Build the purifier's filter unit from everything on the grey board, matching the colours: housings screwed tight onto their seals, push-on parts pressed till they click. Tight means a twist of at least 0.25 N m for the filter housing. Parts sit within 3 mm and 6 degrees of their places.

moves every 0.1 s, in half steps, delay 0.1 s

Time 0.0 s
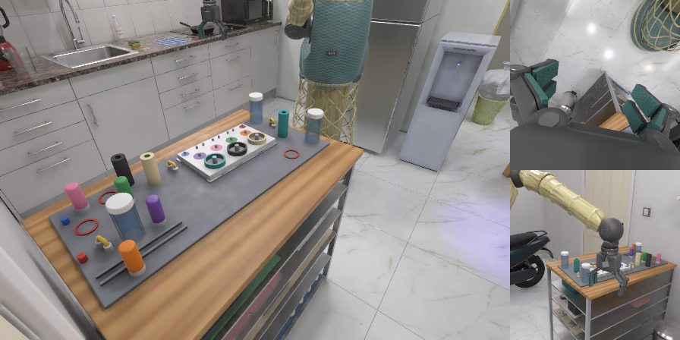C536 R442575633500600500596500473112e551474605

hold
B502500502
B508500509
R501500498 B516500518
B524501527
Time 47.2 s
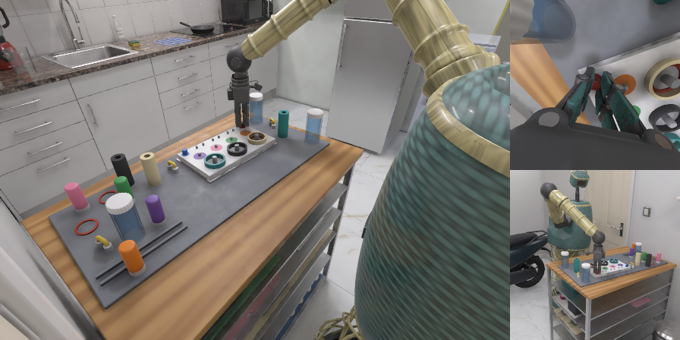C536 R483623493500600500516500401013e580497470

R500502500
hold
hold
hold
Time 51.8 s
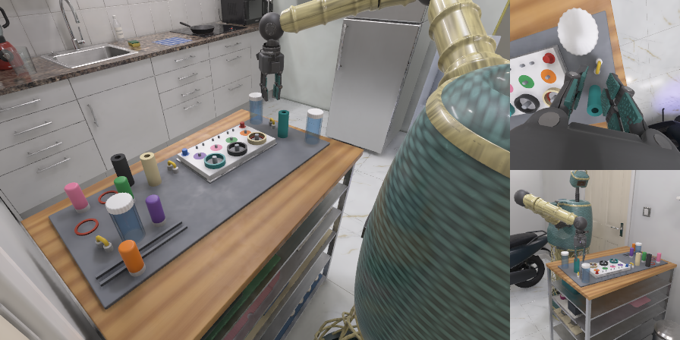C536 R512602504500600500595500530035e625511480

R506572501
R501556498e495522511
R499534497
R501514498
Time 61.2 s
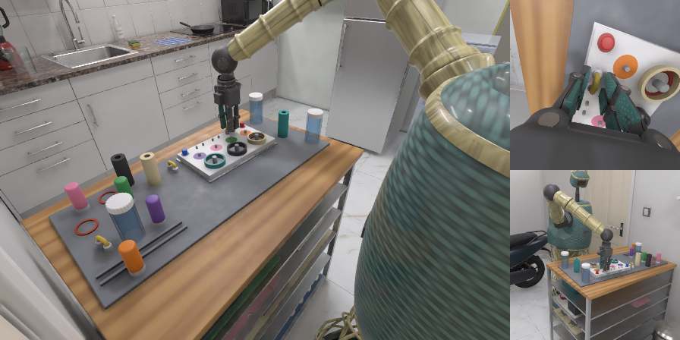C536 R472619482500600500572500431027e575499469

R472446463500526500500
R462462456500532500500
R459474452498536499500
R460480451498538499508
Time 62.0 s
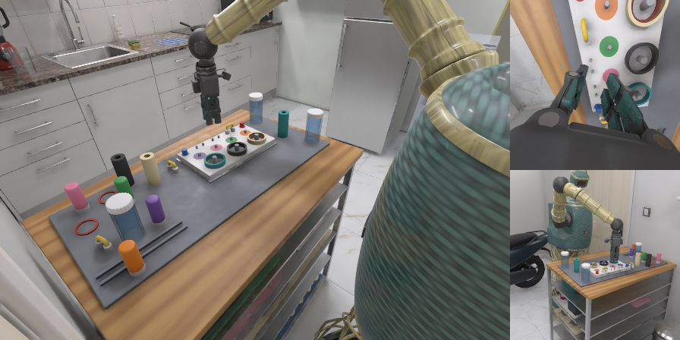C536 R458604464500600500533500406035e562487454

R462498451500536500500
R460498451500536500500
R459500452499538502500
R461504453499536502500
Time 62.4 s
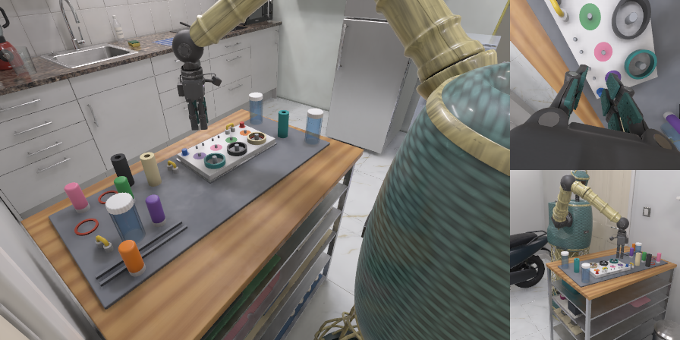C536 R451604455501600500510500400035e552483445

R464506452500536500500
R462506451500536500500e456498458
R460508451500536500500
R461512453499536502500
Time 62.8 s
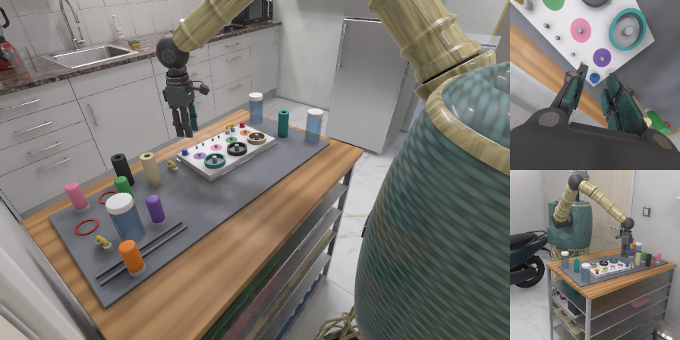C536 R441605444500600500478500402035e542482435

R461518453499536502500
R463522454500536500500
R467532459500530500500
R474538467500524500500
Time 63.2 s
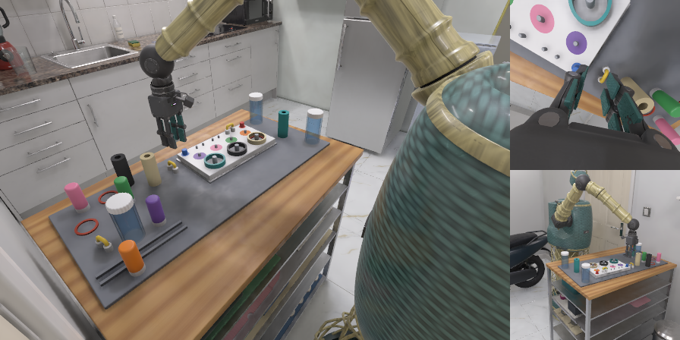C536 R432609434500600500452500412035e531483424

R486534484
R496526495499504502500
R503516499
hold
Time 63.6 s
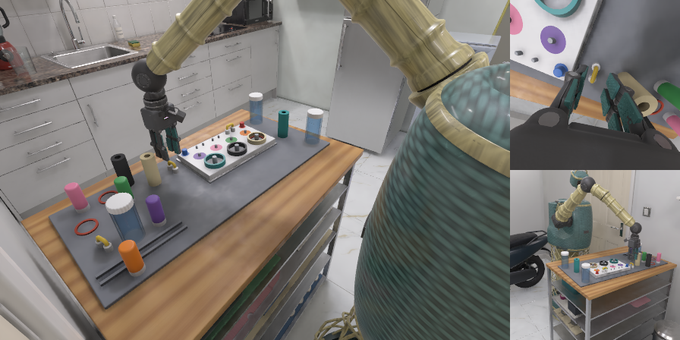C536 R429616429500600499443500418035e525486420

hold
hold
R499506502
R498514504
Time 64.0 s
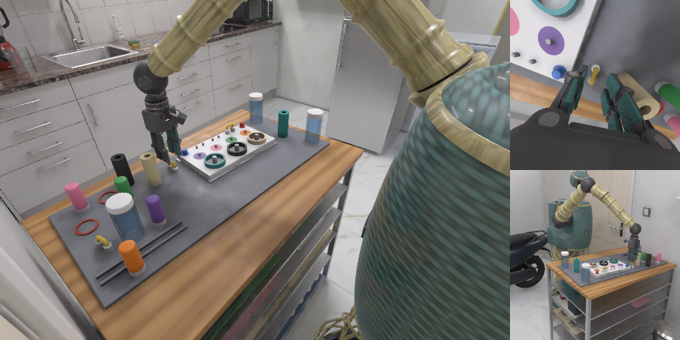C536 R429617429500600499443499418035e525486420

R498526504503500499500
R499536502
R498538499e487522509
R498534499e489520512
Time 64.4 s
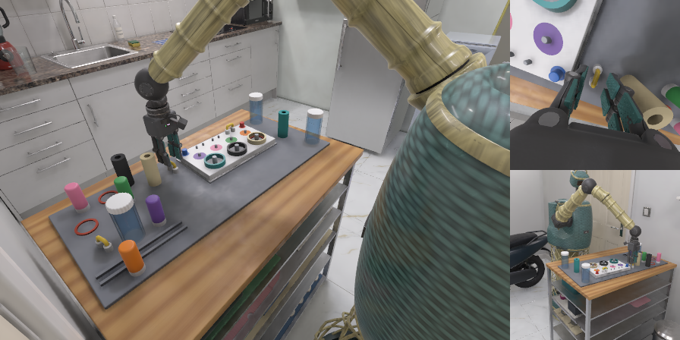C536 R429622430500600500443500418035e522489420

R500526500e491514504
R501516498e493508501
R501508498e497504501
hold
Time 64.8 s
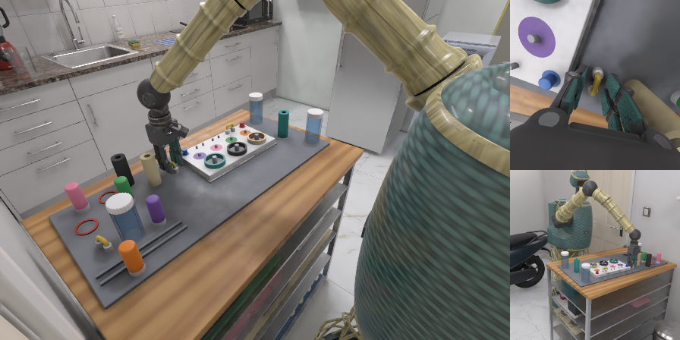C536 R428628430500600500443500418035e520492422

hold
R501500498500500500466
hold
hold
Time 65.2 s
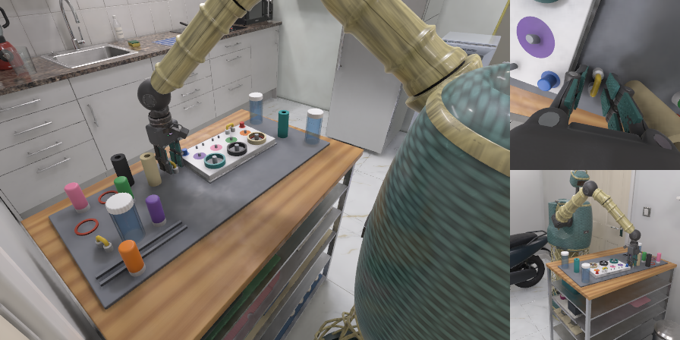C536 R429629430500600500443500418031e520492422

hold
hold
hold
R500486500
R502470501500498500500
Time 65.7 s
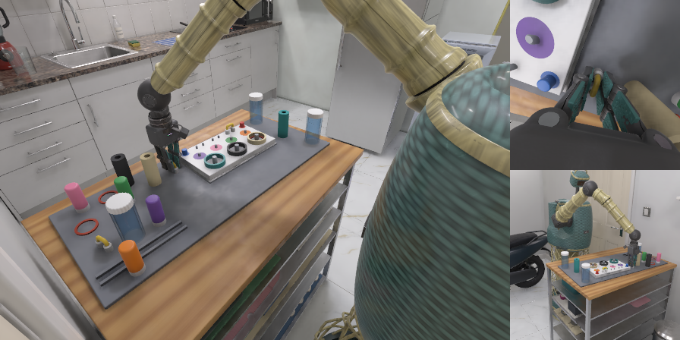C536 R429629430500600500443500418017e520492422

R505452507500490500500
R510444512500480500500
R513450518498472499500
R516464522498466499500
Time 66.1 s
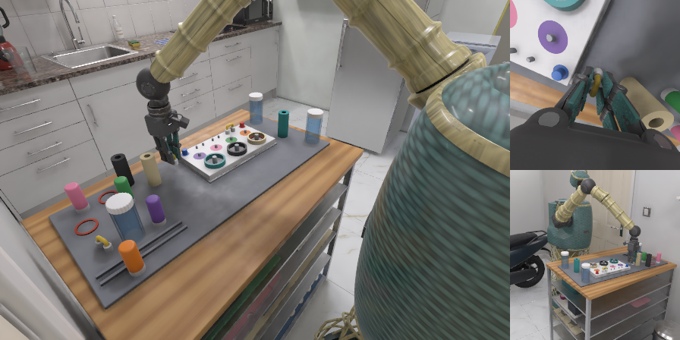C536 R430620431500600500449500414017e525488423

R517474524500464500500
R517480524500464500500
R516486522500464500500
R516490522501464498500
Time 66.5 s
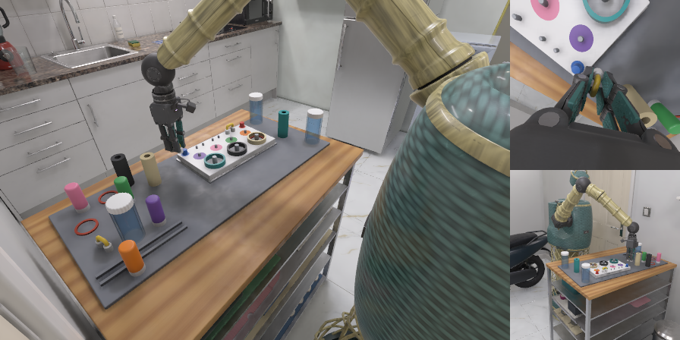C536 R433613436500600500474500404017e532486430

R518492522501464498500
R518492522500464500500e529510540
R518494522500464500500
R517498524500464500500
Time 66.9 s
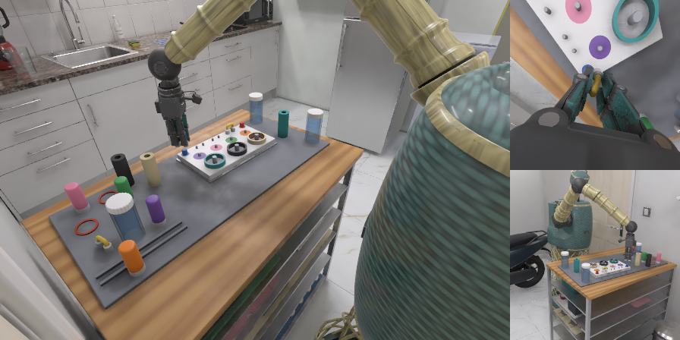C536 R437611441500600500501500400017e538487438

R515498523500464500500
R516498522500464500500
R516500522500464500500
R518504522500464500500
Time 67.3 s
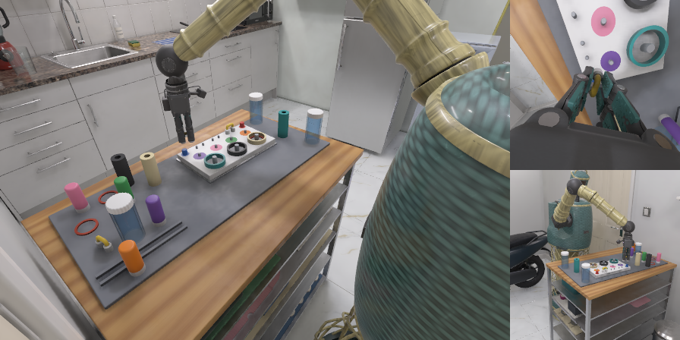C536 R441611446500600500528500404017e543490445

R518506522501464498500
R518508522501464498500
R516510522500464500500e523520534
R516512522500466500500e522524536
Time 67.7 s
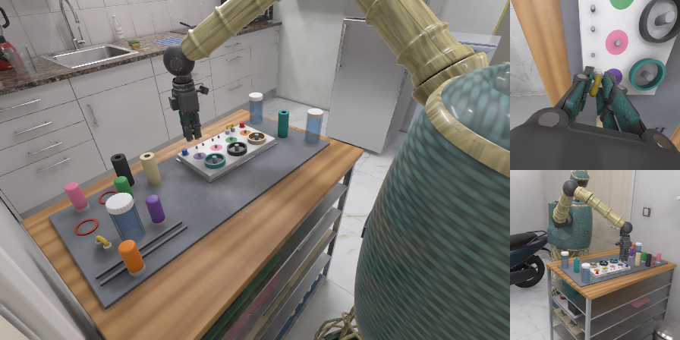C536 R444612451500600500553500415017e548493451

R515518519500470500500
R511522514500476500500
R505524507500486500500
R502522501
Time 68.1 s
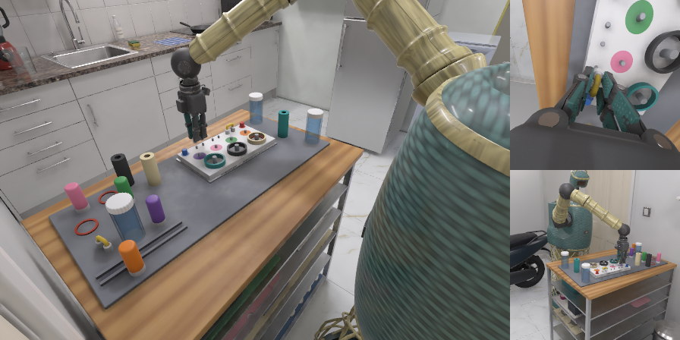C536 R447616455500600500571500430017e552497457

R500514500
hold
hold
hold
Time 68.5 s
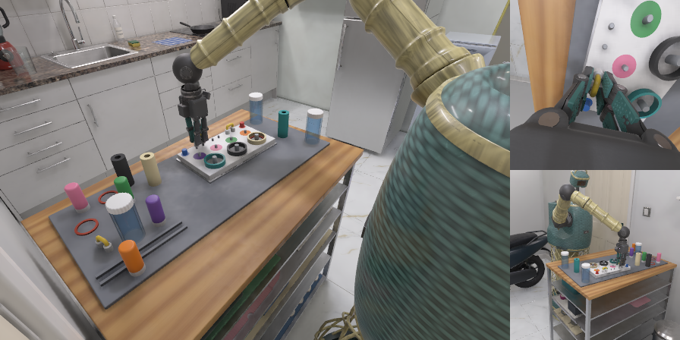C536 R448619456500600500572500431017e551499458

hold
R498502499500498500500
R496504498
R498508499
R500512500
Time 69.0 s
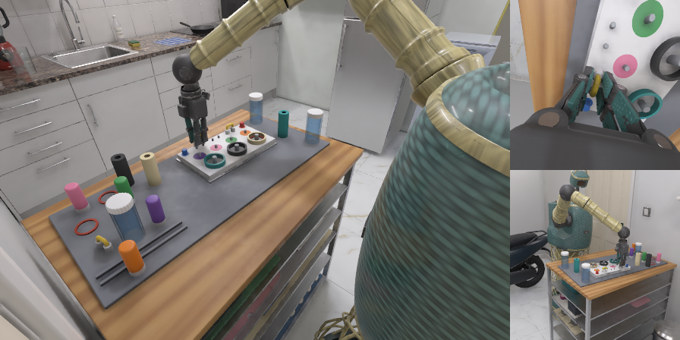C536 R447620456500600500573500432017e550499458

R501512498
R501510498
R501510498
R500512500
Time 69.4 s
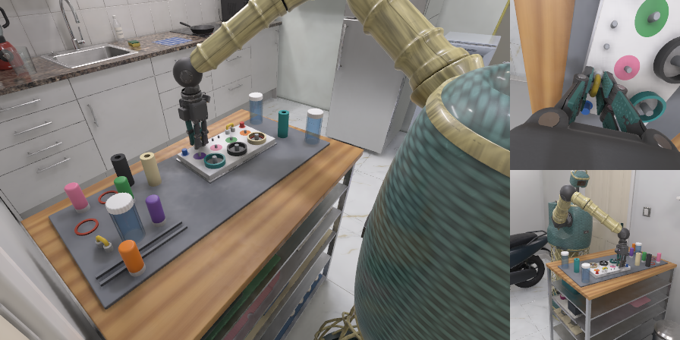C536 R447622456500600500573500432017e550500458

R500516500
R500522500
R500526500
R501530498
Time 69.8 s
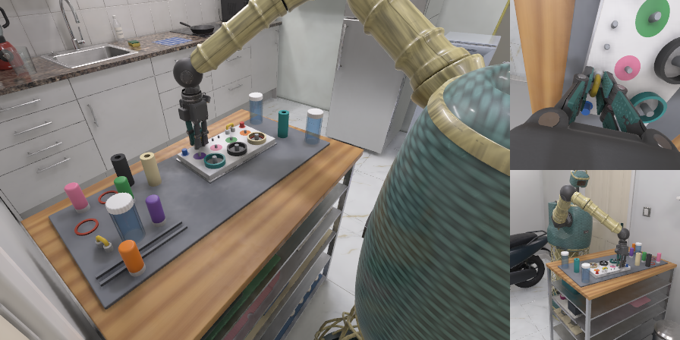C536 R447622456500600500573500432017e549500458

R501534498
R497502501
R498502499
hold
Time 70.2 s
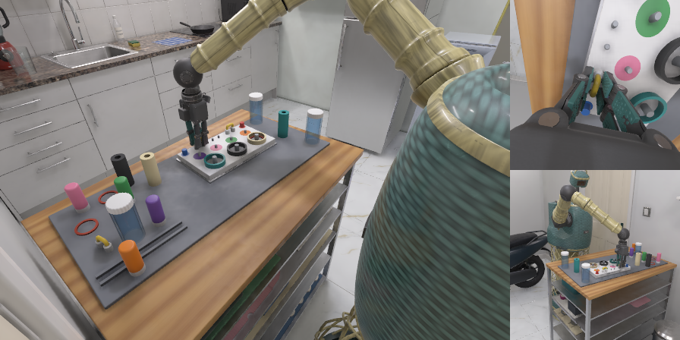C536 R447622456500600500573500432018e549500458

hold
hold
hold
R501498498
R501496498
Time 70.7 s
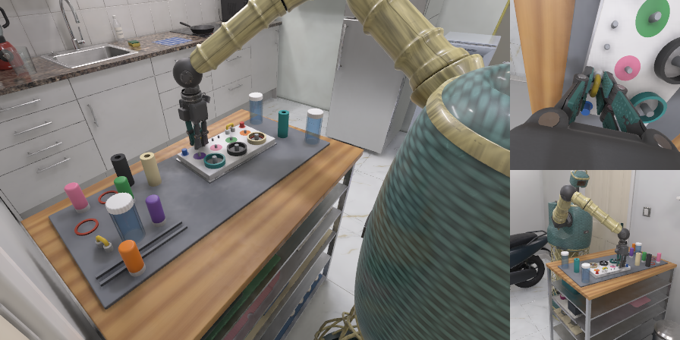C536 R447622456500600500573500432017e549500458

hold
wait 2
R501498498500500500510
R501498498500500500509
hold
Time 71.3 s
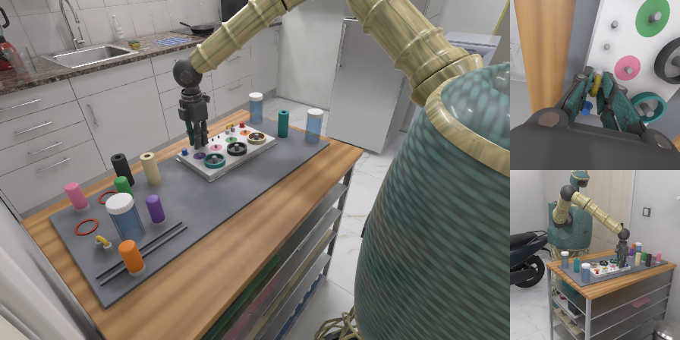C536 R447622456500600500573500432024e549500458

hold
R498498499
R500486500
R499470497
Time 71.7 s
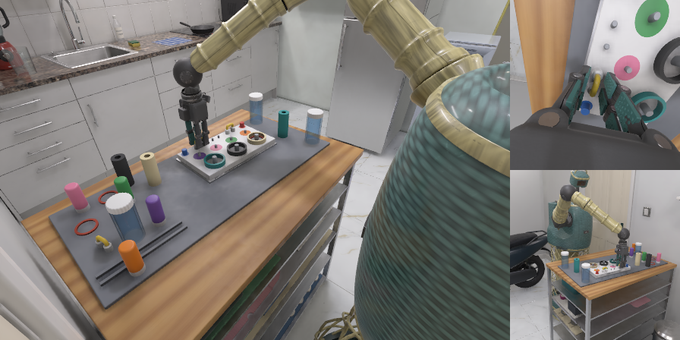C536 R447622456500600500573500432027e549500458

R490450488500502500500
R479438476500504500500
R459438457500508500500e480478469
R443448440500512500500e462484460
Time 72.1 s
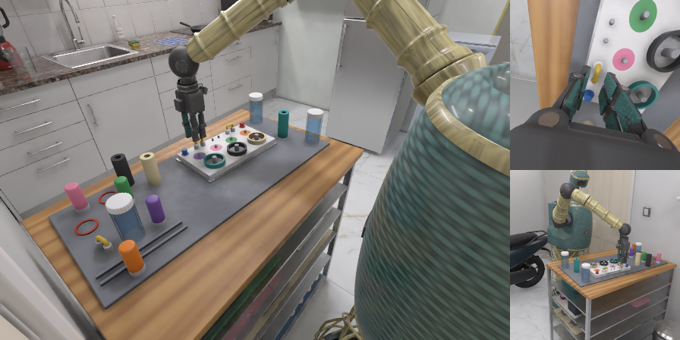C536 R445612454500600500572500431027e550495455

R433460432500514500500e448488451
R431470429500514500540e441494448
R431476429500514500540e440498447
R432482427500514500537e440502447
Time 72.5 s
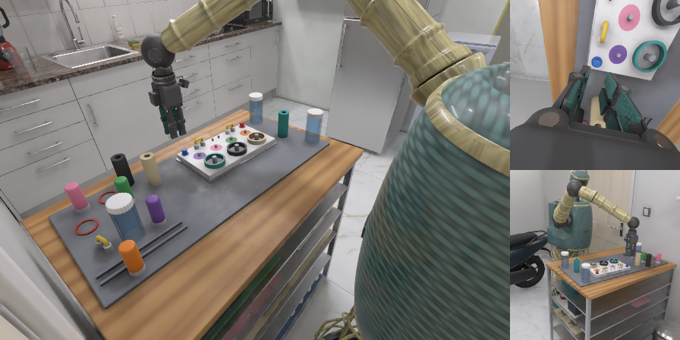C536 R431603440500600500565500424033e540493445

R432486427500514500500e440508445
R428490425500514500500e440512442
R427492427499514502500
R427496427501514503500
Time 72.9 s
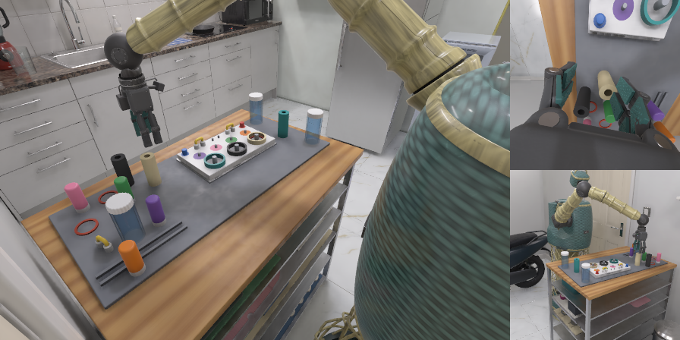C536 R416599424501600500556499417070e526494433

R430502426501514503500
R428506425500514500500
R431514429500512500500e440542445
R437522434499512502500
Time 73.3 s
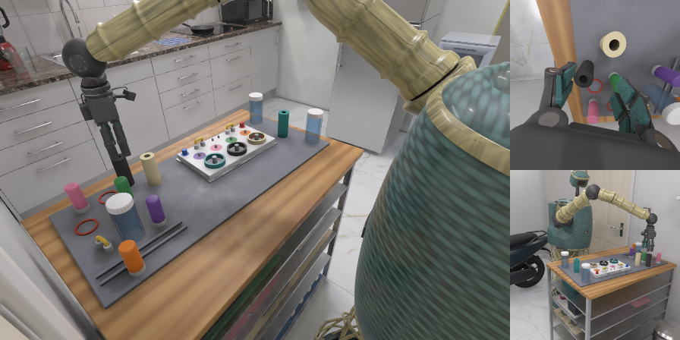C536 R400599408501600500547500412070e512499419

R455532452499510502500
R472540472501506503500
R488558489
R496572498
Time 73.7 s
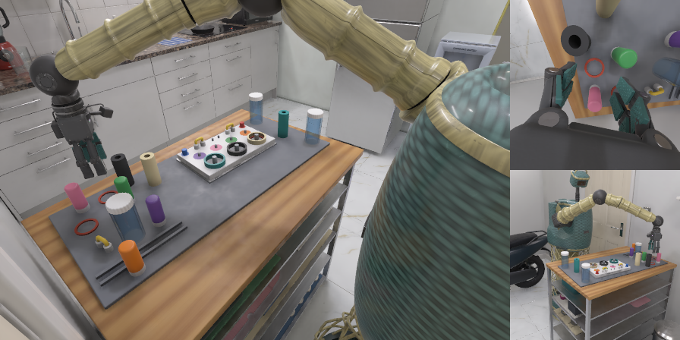C536 R390606397500600500541500409070e502508410

R502578501
R500568500
R500550500500500500500
R500530500
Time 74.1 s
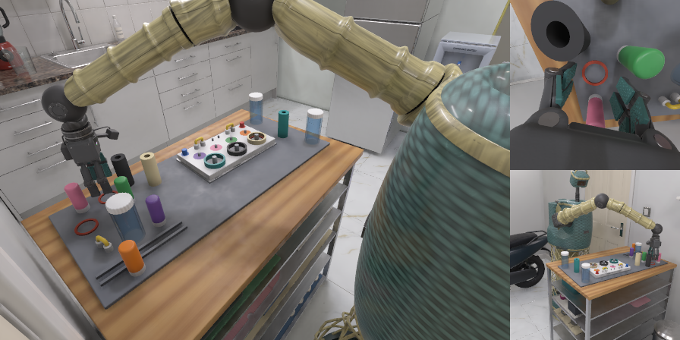C536 R389622397500600500541500409070e499515410

R502514501
hold
hold
hold
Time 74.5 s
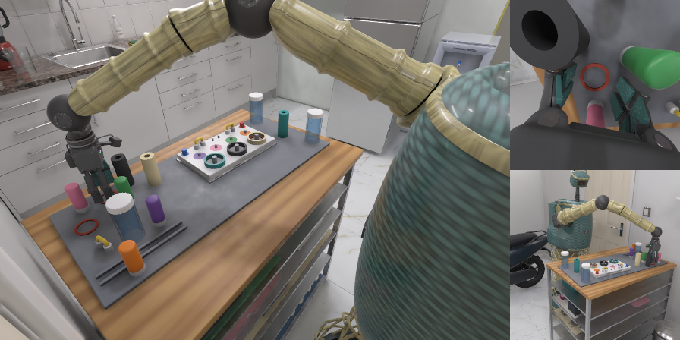C536 R389626397500600500541500409070e498517410

R500506500
R500512500
R500518500e496514507
R500520500
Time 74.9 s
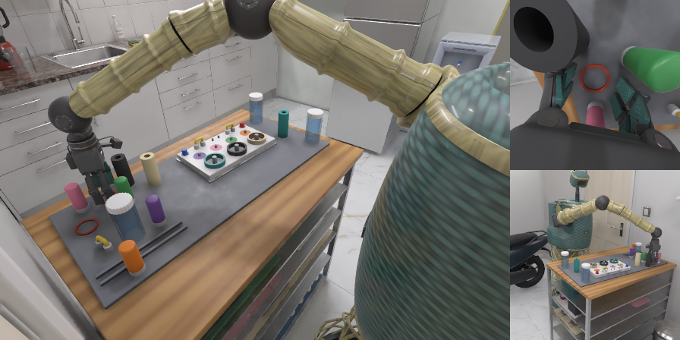C536 R389628397500600500541500409070e497518410

R500518500
R500514500
hold
hold
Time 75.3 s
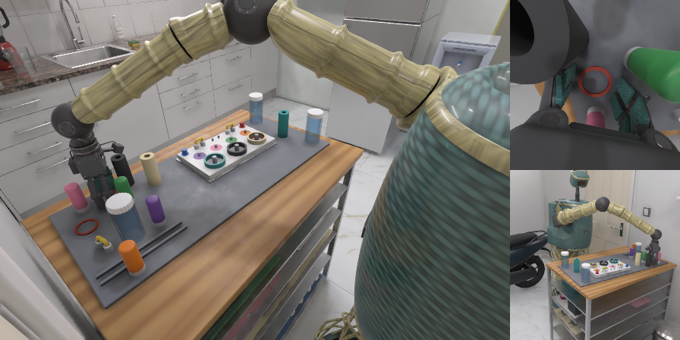C536 R389632397500600500541500409070e497520411

R501500498500500500494
R501500498
hold
hold
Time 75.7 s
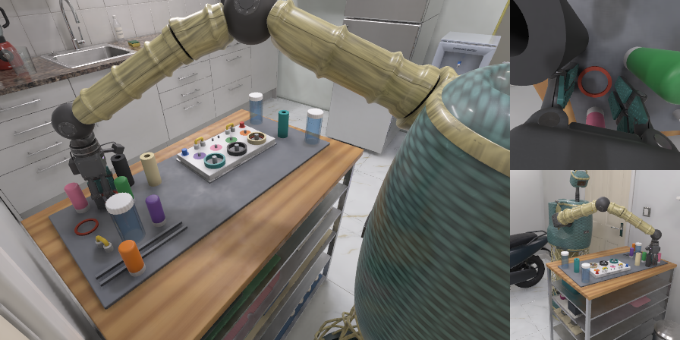C536 R389632397500600500541500409064e496520411

R500498500500500500472
hold
hold
hold
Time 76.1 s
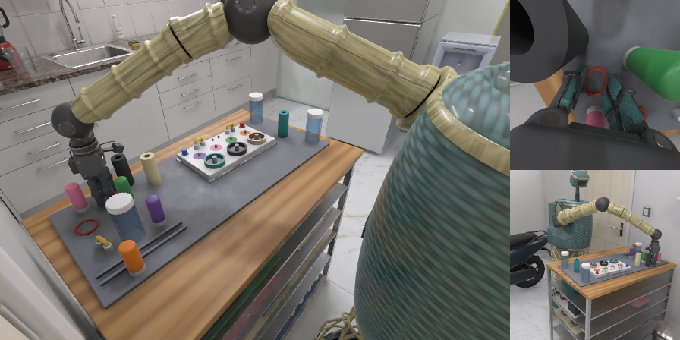C536 R389631397500600500541500409037e497520411

hold
R500502500
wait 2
R500488500
R500470500
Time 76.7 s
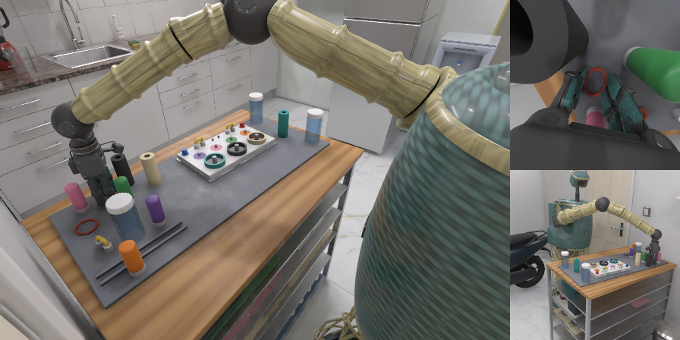C536 R389631397500600500541500409037e496520411

R500442500
R503420499
R504404500
R510398503e529450506
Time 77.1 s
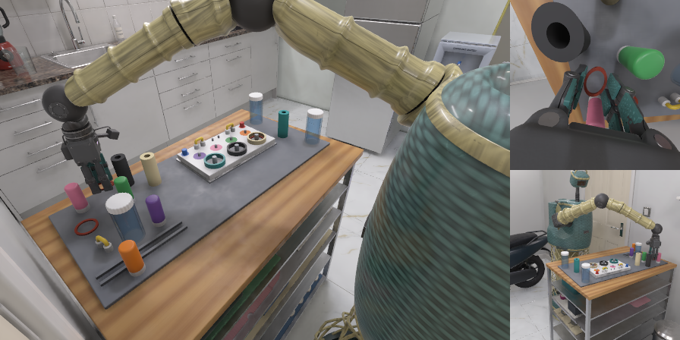C536 R389618397500600500541500409036e499514410

R530408515500504500500
R556426526500506500500
R578448535498508499500
R589468541498510499500
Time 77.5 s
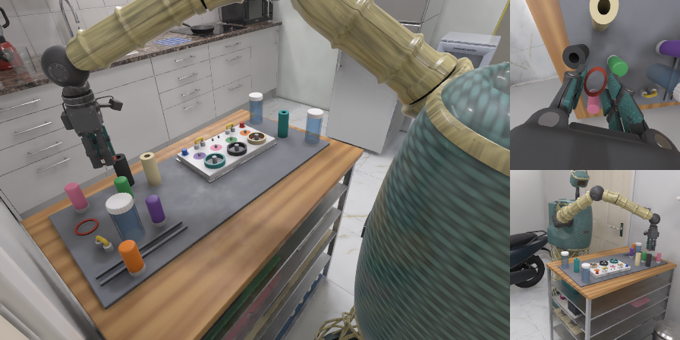C536 R398599401499600500538501407036e509500413

R596486545499510497500
R598496545501510498500e574450544
R598504545501510498500e574456544
R598510545498510499500
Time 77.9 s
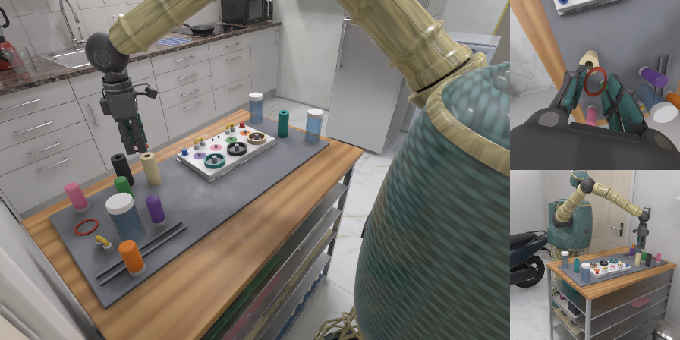C536 R419596410499600501531501405036e525487422

R598518545498510499500
R596522545499510497500
R594528544501510498500
R593532543501508498500
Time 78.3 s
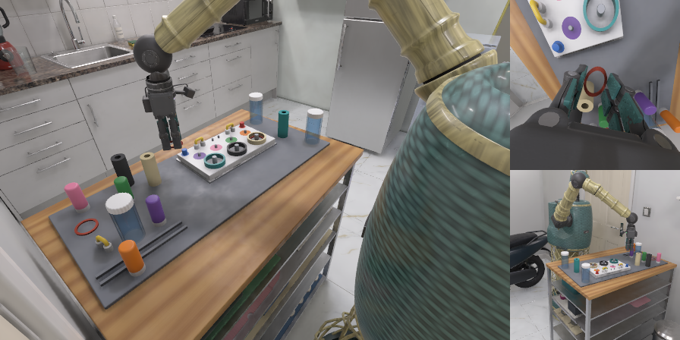C536 R440600420499600500523500403036e540479429

R591536542499508497500e553488532
R584542538499508497500e545494530
R569548533501508498500e529500522
R549548523
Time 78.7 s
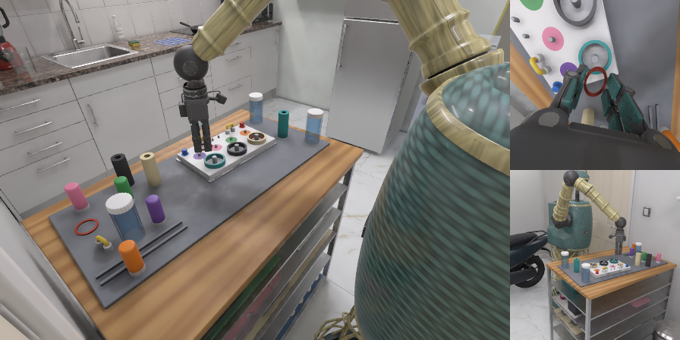C536 R459609429500600500517500402036e552475436

R524540510500502500500
R508532502
R502516501
R500504500
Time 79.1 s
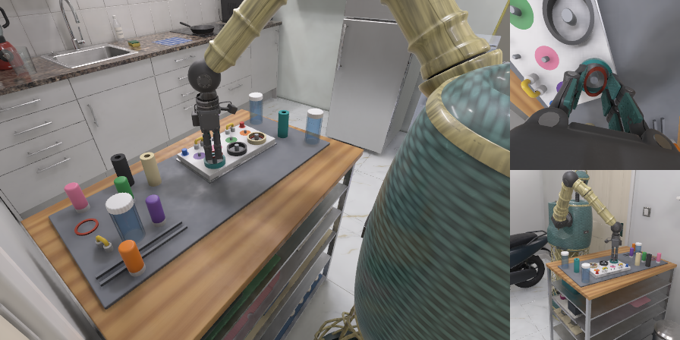C536 R464617431500600499516500401036e553477438

hold
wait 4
R498500499
hold
hold
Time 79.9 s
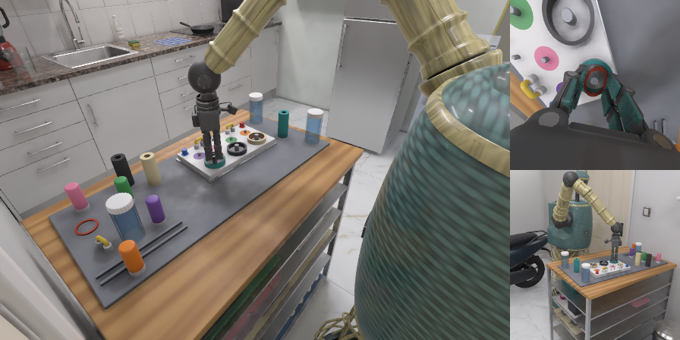C536 R464617431500600500516500401036e552477438

hold
R500502500
R499504502
R499506502
R500506500500500500526
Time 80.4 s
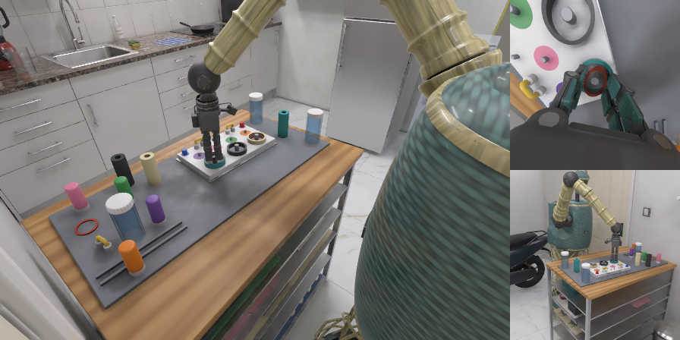C536 R464618431500600500516500401036e552478438

hold
hold
hold
hold
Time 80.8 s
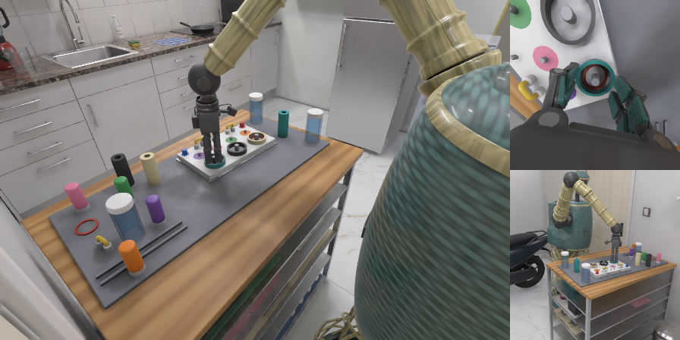C536 R464619431500600500516500401063e551478438

hold
R497486496
R491472491
R473456477500504500500
R453448460501506498500
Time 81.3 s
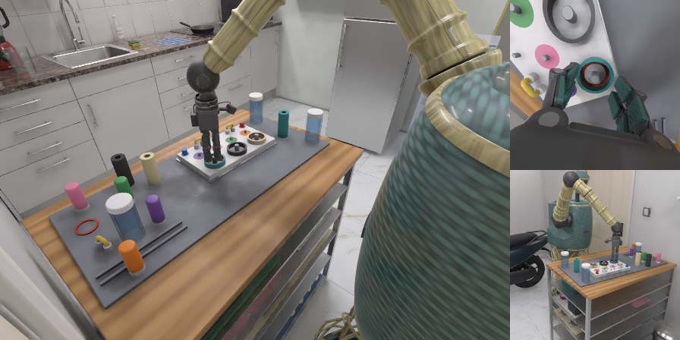C536 R463616431500600500516500401063e552477437

R436450445501506498500e466492460
R424458437500506500508e456498459
R420468432500508500500e447504455
R418476431500508500500
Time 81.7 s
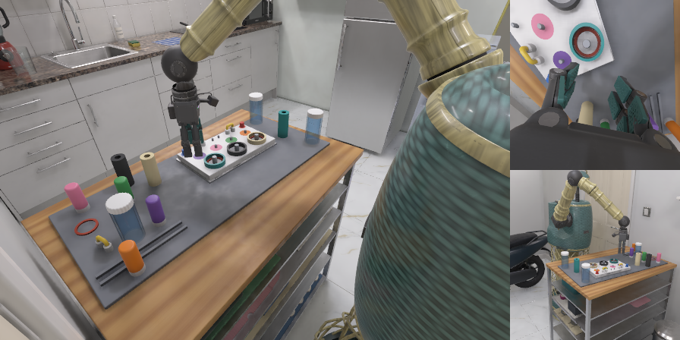C536 R450605420500600500511500401065e545475429

R417480429499508502500
R416484431499508502500
R418488431500508500500
R416494431500508500500
